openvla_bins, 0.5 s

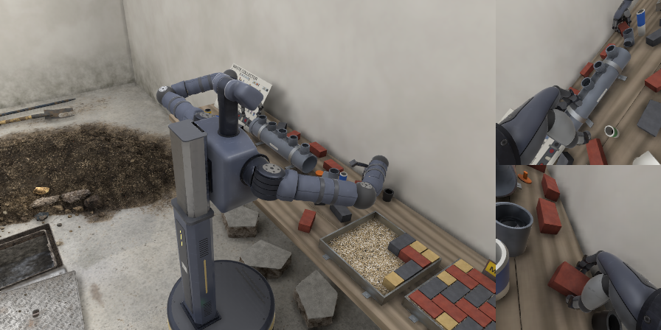R 545 97 1763, -2 82 57, 22 -55 81, 48, tips 15 14 125, 24 77 125, 6 78 125, -10 41 66, -21 39 59. L 16 -255 1907, -2 83 56, -98 10 -17, 54, tips 15 -13 125, 24 -81 126, 6 -81 125, -10 -40 66, -22 -39 59. Base. Camera 1875, 2 -83 -56

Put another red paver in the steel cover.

128 129 128 128 128 128 74 131 160 116 126 113 123 127 114 122 128 128 126 129 128 126 128 128 128 128 128 128 142 128 128 128 128 128 128 128 128 128 128 128 128 128 128 128 128 128 128
